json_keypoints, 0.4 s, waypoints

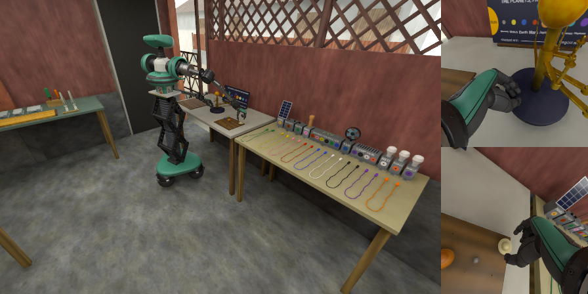R 314 -688 865, -1 1 -100, 89 -46 -1, 34, tips 15 13 124, 15 80 125, 6 43 74, -10 40 66, -22 39 59. L 454 -198 840, 14 -52 -85, -97 -26 0, 6, tips 15 -36 124, 24 -57 125, 6 -58 125, -10 -41 66, -22 -39 60. Base. Camera -1255 -1616 1659, 68 51 -53, 60 -80 -1
{"right": {"points": [314.8, -689.0, 985.0, 290.3, -675.5, 865.3, 338.1, -700.2, 864.8], "thumb": [14.9, 13.0, 124.3], "index": [15.1, 80.3, 125.2], "middle": [6.2, 43.3, 74.2], "ring": [-9.9, 40.3, 66.0], "little": [-21.6, 39.2, 59.2]}, "left": {"points": [437.7, -136.0, 941.9, 441.2, -201.4, 840.5, 466.6, -194.7, 840.4], "thumb": [14.8, -36.2, 124.3], "index": [23.8, -57.3, 125.4], "middle": [6.3, -57.6, 125.2], "ring": [-9.8, -40.7, 66.2], "little": [-21.6, -39.2, 59.6]}, "base": [0.0, 0.0, 0.000]}

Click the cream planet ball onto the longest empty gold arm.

{"right": {"points": [314.0, -690.7, 948.6, 290.0, -676.8, 828.8, 337.5, -701.9, 828.4], "thumb": [15.0, 13.4, 124.3], "index": [15.2, 81.0, 125.2], "middle": [6.1, 43.3, 74.2], "ring": [-9.9, 40.3, 65.6], "little": [-21.1, 38.5, 58.7]}, "left": {"points": [438.5, -134.3, 930.1, 437.7, -199.8, 828.3, 469.0, -191.4, 827.8], "thumb": [15.3, -36.1, 125.0], "index": [24.1, -57.0, 126.0], "middle": [6.2, -69.6, 130.3], "ring": [-9.8, -40.7, 66.3], "little": [-21.2, -39.2, 60.1]}, "base": [0.0, 0.1, 0.000]}
